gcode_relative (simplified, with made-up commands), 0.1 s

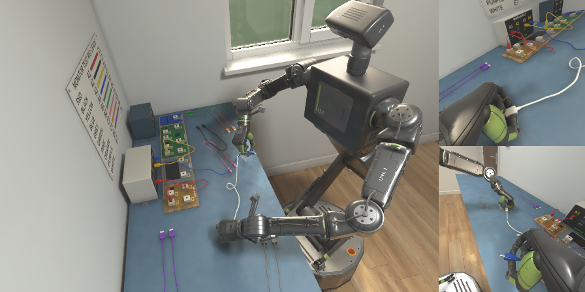R 340 -173 93, -20 40 -90, 90 44 0, 1, tips 15 34 107, 19 56 110, 7 45 63, -10 43 56, -22 41 51. L 571 69 -4, -21 -27 -94, -79 61 0, 9, tips 17 -30 106, 18 -64 108, 6 -43 74, -10 -40 66, -21 -39 60. Base. Camera 787 587 898, -28 -71 -65, -90 43 -9

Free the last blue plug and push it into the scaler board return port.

T1 G91 G1 X0.0 Y0.0 Z0.0 A0.0 B0.0 C0.0 S0.0
T2 G91 G1 X0.0 Y0.0 Z0.0 A0.0 B0.0 C0.0 S4.4
T2 M100 (index) 0.5 1.7 0.1
